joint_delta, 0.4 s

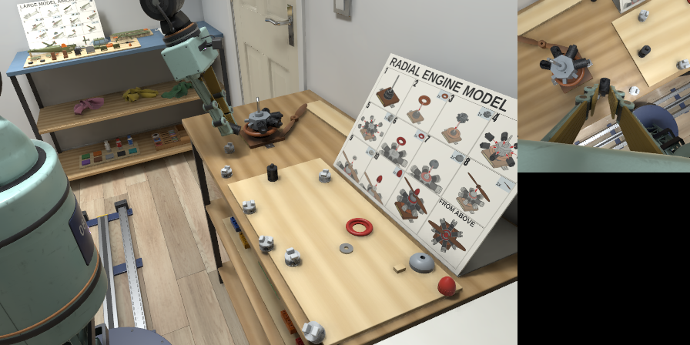R joints -31 36 143 57 -17 10, 528 197 902, 28 -13 -95, -59 -80 -7, 25. Torso joints 166. Camera 292 -753 1353, 26 80 -53, 93 -36 -9

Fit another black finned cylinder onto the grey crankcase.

R365542493589366484498
